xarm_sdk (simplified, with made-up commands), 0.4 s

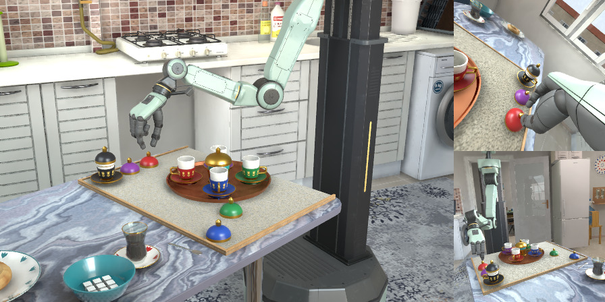R 665 -102 86, 4 1 -100, 99 16 4, 9, tips 19 36 148, 21 76 150, 8 52 89, -13 48 80. Base. Camera 1379 1518 671, -50 -80 -33, -85 53 0
arm.set_servo_cartesian([664.9, -102.2, 85.5, 177.6, -0.1, 99.1])
arm.set_gripper_position(65)
arm.move_thumb(19.3, 36.3, 148.4)
arm.move_index(20.7, 76.2, 150.1)
arm.move_middle(8.2, 52.3, 89.4)
arm.move_ring(-13.3, 48.3, 79.6)
base.move(0.0, 0.0, 0.0)

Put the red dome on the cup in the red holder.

arm.set_servo_cartesian([664.9, -102.9, 56.6, 177.5, -0.1, 99.0])
arm.set_gripper_position(21)
arm.move_thumb(19.3, 40.3, 148.4)
arm.move_index(21.2, 71.1, 150.1)
arm.move_middle(8.2, 52.3, 88.9)
arm.move_ring(-13.4, 48.5, 79.6)
base.move(0.1, 0.0, 0.0)
